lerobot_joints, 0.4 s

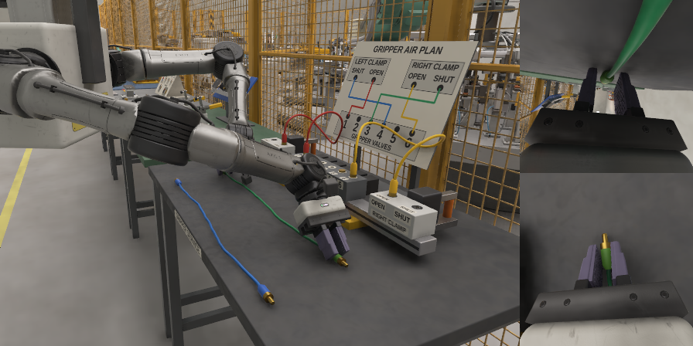R joints 81 24 -109 66 46 -84 -63, 691 -292 22, 36 -65 -67, -88 -48 0, 16. L joints 96 25 -130 108 98 -94 18, 394 226 22, -33 60 -73, -87 -49 -1, 27. Torso joints 293. Base. Camera 589 -998 409, -6 95 -31, 100 7 0
{"right_j1.pos": 81.4, "right_j2.pos": 23.9, "right_j3.pos": -108.9, "right_j4.pos": 65.6, "right_j5.pos": 45.7, "right_j6.pos": -83.9, "right_j7.pos": -63.3, "right_grip.pos": 17, "left_j1.pos": 96.2, "left_j2.pos": 25.3, "left_j3.pos": -130.3, "left_j4.pos": 108.0, "left_j5.pos": 98.0, "left_j6.pos": -93.5, "left_j7.pos": 17.8, "left_grip.pos": 29, "t1.pos": 293.1, "forward.pos": 0.0, "left.pos": 0.0, "turn_left.pos": 0.0}

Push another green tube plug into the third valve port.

{"right_j1.pos": 81.4, "right_j2.pos": 23.9, "right_j3.pos": -108.9, "right_j4.pos": 65.6, "right_j5.pos": 45.7, "right_j6.pos": -83.9, "right_j7.pos": -63.3, "right_grip.pos": 0, "left_j1.pos": 96.2, "left_j2.pos": 25.3, "left_j3.pos": -130.3, "left_j4.pos": 108.0, "left_j5.pos": 98.0, "left_j6.pos": -93.5, "left_j7.pos": 17.9, "left_grip.pos": 0, "t1.pos": 293.1, "forward.pos": 0.1, "left.pos": 0.0, "turn_left.pos": 0.0}
